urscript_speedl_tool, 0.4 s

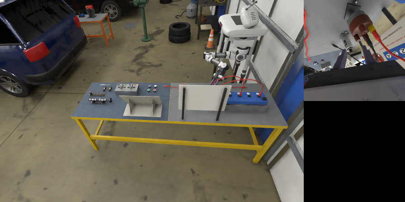R 535 1150 1366, -58 65 -48, 43 -25 -87, 46. Base. Camera 1356, -7 69 72, 100 10 0

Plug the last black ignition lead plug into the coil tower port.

speedl(in_tool([-0.035, -0.069, 0.049, 0.17, 0.03, 0.70]), a=5)
rq_move(148)
set_base([0.000, 0.000, 0.000])
